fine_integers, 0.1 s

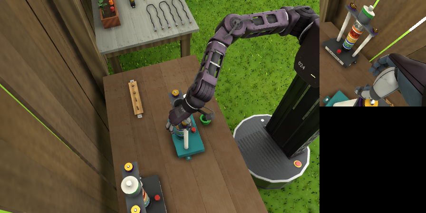R 668 -22 295, 0 0 -100, 100 -7 0, 43, tips 26 9 104, 20 65 105, 5 65 105, -9 34 55, -18 33 50. Base. Camera 827 367 1099, -14 -54 -83, -91 39 -10
66816,-2243,29462,-22959,-21403,50,4280,2592,934,10420,2020,6488,10491,539,6459,10519,-856,3430,5548,-1772,3317,5005,0,0,0

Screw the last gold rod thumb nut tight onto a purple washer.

67795,-4645,29377,-22967,-21365,-23,4004,1492,1334,10420,2018,6493,10489,536,6464,10516,-858,3430,5545,-1747,3319,5020,0,0,0
